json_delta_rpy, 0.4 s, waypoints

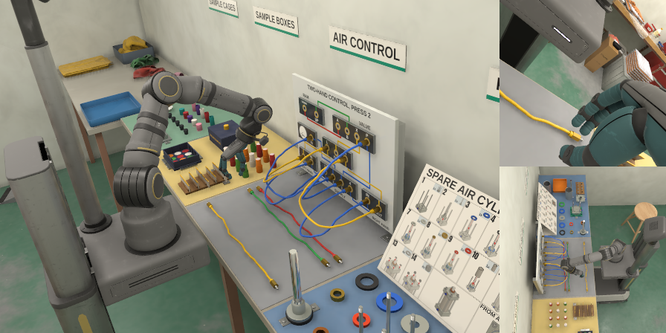R 377 167 143, 1 0 -100, -96 28 -1, 22, tips 13 22 104, 18 57 105, 4 57 105. Base. Camera -86 -1079 881, 34 81 -48, 89 -44 -12

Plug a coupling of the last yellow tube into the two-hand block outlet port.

{"arm": {"position": {"x": -71.7, "y": 85.0, "z": -99.0}, "rotation": {"roll": -1.8, "pitch": -0.2, "yaw": 15.5}, "grip": 0.28, "thumb": {"thumb_x": 0.0, "thumb_y": 0.1, "thumb_z": 0.0}, "index": {"index_x": -0.5, "index_y": 0.6, "index_z": -0.3}, "middle": {"middle_x": 0.0, "middle_y": 0.4, "middle_z": -0.5}}}
